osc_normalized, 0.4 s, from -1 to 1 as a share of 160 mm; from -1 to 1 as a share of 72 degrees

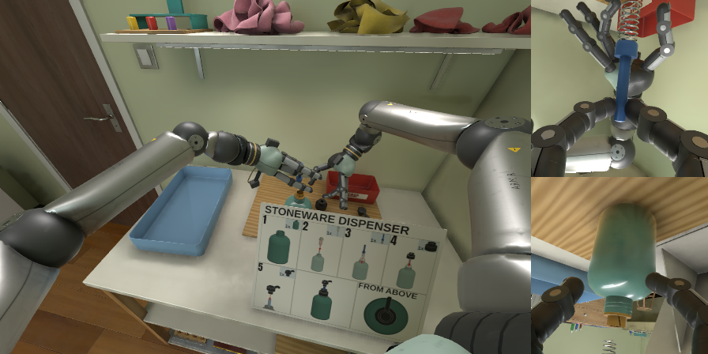R 565 -396 159, -3 64 -77, -96 -23 -15, 51, tips 0 -40 145, 23 100 131, 0 29 147, -23 103 129. L 553 -291 289, -3 -90 -43, 100 -3 -1, 5, tips 0 13 144, 23 -80 144, 0 -9 146, -23 -82 143. Base. Head -20 38. Camera 136 -33 624, 74 -27 -62, -34 -94 0

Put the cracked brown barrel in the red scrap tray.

[-0.067, 0.104, 0.087, 0.167, 0.041, -0.121, 0.47, 0.000, 0.037, -0.006, 0.000, -0.015, 0.008, 0.000, -0.058, -0.013, 0.000, -0.020, 0.014, 0.141, 0.292, -0.153, 0.000, 0.000, 0.000, 1.00, 0.000, 0.000, 0.000, 0.000, 0.000, 0.000, 0.000, 0.000, 0.000, 0.000, 0.000, 0.000, 0.000, 0.000, 0.000, 0.000, 0.000]
